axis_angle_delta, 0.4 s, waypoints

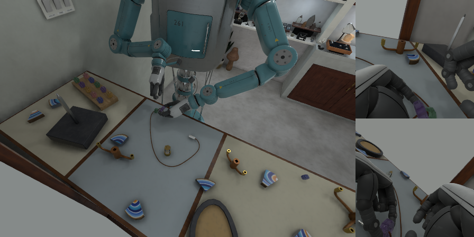R 385 -70 900, 32 9 -94, 95 -7 31, 7, tips 18 31 106, 18 63 108, 6 43 74. L 408 -38 858, -30 -78 -55, -95 30 9, 17, tips 15 -25 124, 15 -70 125, 7 -44 65. Base. Camera 895 113 1415, -63 -10 -77, -23 97 6

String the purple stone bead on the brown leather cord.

right position: -1.3 -1.3 0.4; rotation: 0.78 0.53 -0.34 16.4; gripper: 0.7; thumb: 0.0 0.0 0.0; index: 0.0 0.0 0.0; middle: 0.0 0.0 0.0
left position: -0.3 -1.2 -0.6; rotation: 0.99 -0.06 -0.11 17.5; gripper: 0.3; thumb: 0.0 -0.5 -0.1; index: 0.0 0.5 -0.1; middle: 0.0 0.0 0.0
